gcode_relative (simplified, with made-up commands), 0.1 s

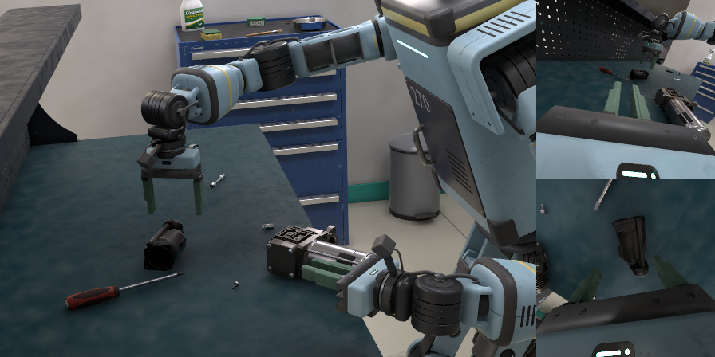R 609 -90 112, 0 -3 -100, 94 -34 1, 91. L 404 311 141, 71 -71 1, -71 -71 0, 18. Base. Camera 614 1385 697, -13 -93 -34, -99 15 -5

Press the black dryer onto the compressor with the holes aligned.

M100 (base) 8.3 0.0 0.0
